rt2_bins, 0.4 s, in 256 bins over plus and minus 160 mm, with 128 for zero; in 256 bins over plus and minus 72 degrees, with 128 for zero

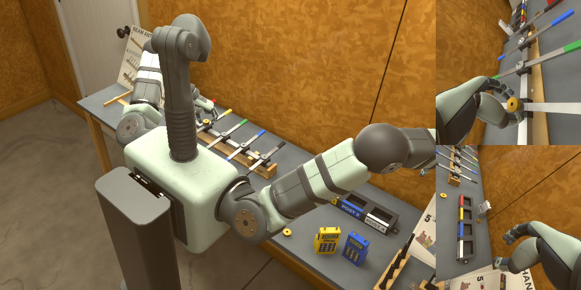R 526 -400 314, 1 -1 -100, 76 65 0, 35, tips 12 15 104, 20 63 105, 6 63 105, -9 34 55. L 498 380 90, 0 -1 -100, -65 76 0, 36, tips 12 -15 104, 20 -64 105, 5 -64 105, -8 -34 55. Base. Camera -374 -527 1031, 55 53 -65, 69 -73 -2

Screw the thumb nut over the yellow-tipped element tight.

0 128 128 128 128 128 128 144 128 128 128 128 128 128 128 128 128 128 128 128 127 129 128 129 128 212 140 128 128 128 128 128 128 128 128 128 128 128 128 128 128 128
